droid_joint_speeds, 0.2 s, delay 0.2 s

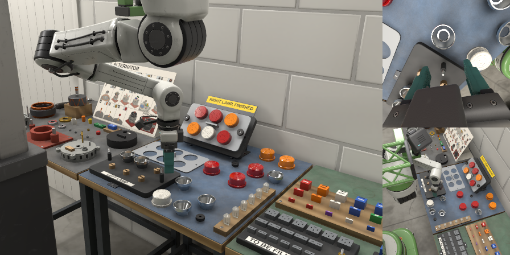R joints -101 83 122 121 -65 -67 18, 543 206 90, 1 0 -100, -70 -72 -1, 67. Torso joints 520. Base. Camera -262 -526 613, 73 58 -35, 63 -78 2

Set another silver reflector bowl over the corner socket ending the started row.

[-0.03, -0.24, 0.30, 0.54, 0.54, -0.30, -0.62, 0.29, 0.000, 0.000, 0.000, 0.00]
